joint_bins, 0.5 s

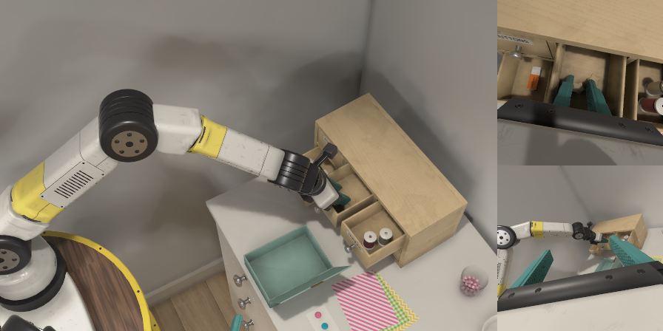R joints 67 6 9 113 65 96 71, 451 -337 1242, 62 76 -18, 69 -64 -34, 110. L joints -15 50 3 83 130 -25 56, 801 -13 915, 53 1 -85, 2 -100 0, 26. Camera 304 -673 2350, 20 49 -85, 89 -46 -5

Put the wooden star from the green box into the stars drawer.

128 128 128 128 128 128 128 255 128 128 127 128 128 128 128 95
